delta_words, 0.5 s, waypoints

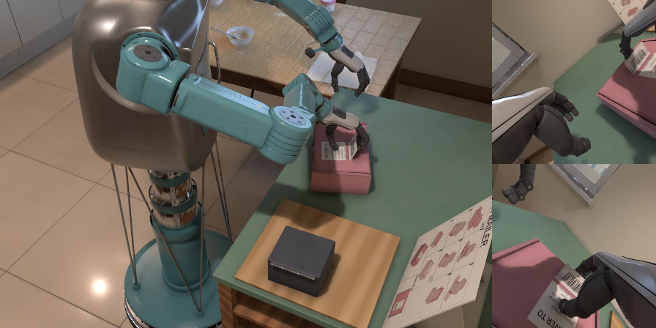R 247 893 1075, 13 99 -1, 99 -13 -11, 40, tips 16 22 124, 21 75 125, 4 78 124. L 277 853 1286, 0 100 0, -95 0 30, 46, tips 15 -17 124, 22 -77 125, 4 -77 125. Base. Camera 1780, -2 66 75, 100 2 0

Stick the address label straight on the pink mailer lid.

R left 12 down 7 tipleft 6 open 18t499483500i501510500m500506501 L right 1 down 1 open 1t500500500i500500500m500500500 B500501500
